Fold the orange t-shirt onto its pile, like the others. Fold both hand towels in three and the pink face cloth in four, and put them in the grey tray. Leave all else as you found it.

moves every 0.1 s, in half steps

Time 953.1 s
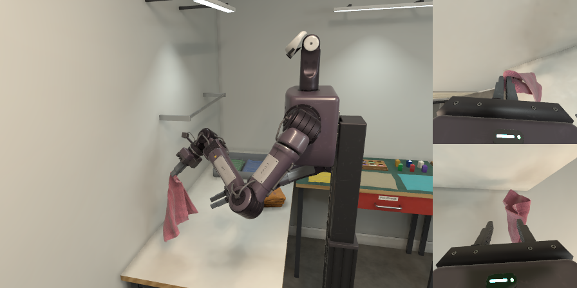C518 R488672571409541495505500400052e626633589 L450628553430571494544550575004e522621479

hold
hold
R500494494501502502500
R499490488501504502500e490504501
R500494492500504500500e489510520
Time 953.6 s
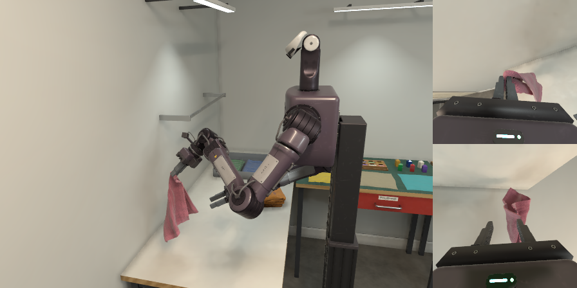C518 R488671569409540497503500400052e625633589 L450628553430571494544550575004e522621479

Re486512533
R502498499e487512537
R500494492500504500500e486508510
R497486480500510500500e485502475
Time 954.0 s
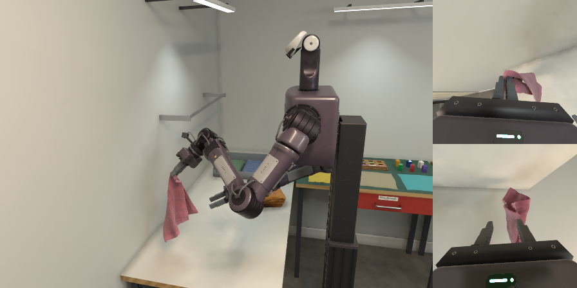C518 R487670568409541499501500400052e623635594 L450628554430571493544550575004e522621479

R494482469498514501500e478500464
R493482467500514500500e471504475
R497488480500510500500e468510504
R500494494e468516535
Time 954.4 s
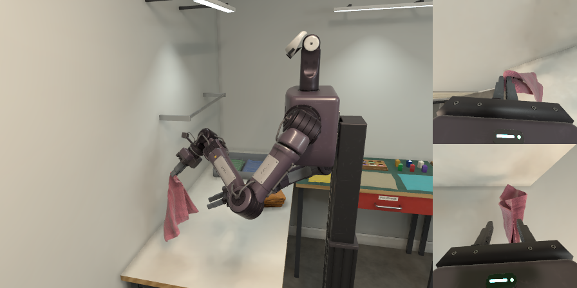C518 R486667562409541507492500400052e618636590 L450628553430571494544550575004e522621479

Re466518552
Re464516553
R500494494500506500500e467508515
R495490481500514500500
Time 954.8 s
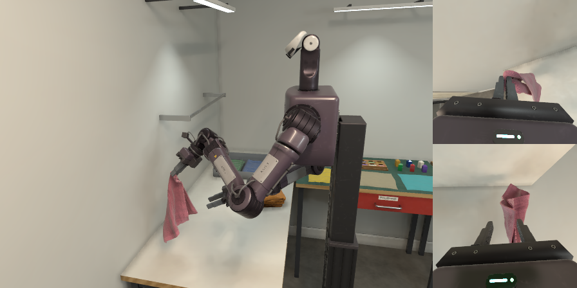C518 R486666561409541510489500401052e611639598 L450628554430571493544550575004e522621479

R496490478500512500500e473500468
R499494488e472504503
R502498499501502502497e471506522
R499500502501506502497e470504506
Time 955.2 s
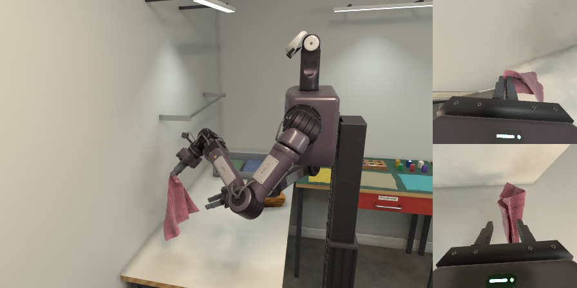C518 R485666559409540515484500401052e605640597 L450628553430571494544550575004e522621479

R491500496500512500500
R481500491499512498500e467498468
R474506495500508500500e456500489
R475512500e458500505
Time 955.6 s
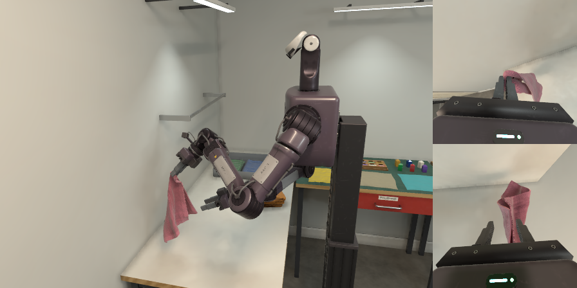C518 R480667558411540521477500403049e598639593 L450628553430571494544550575004e522621479

R481512505500502500500e469500506
R491506506e481500505
R499500504
hold
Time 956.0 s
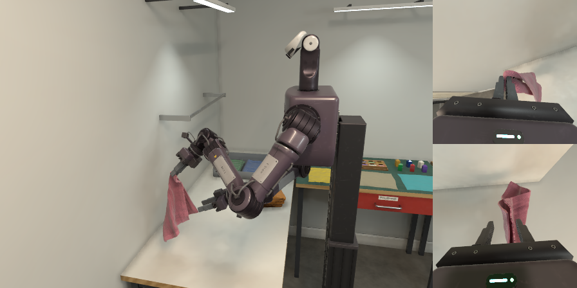C518 R477668558411540522476500403049e594639594 L450628554430571494544550575004e522621479

hold
hold
hold
hold
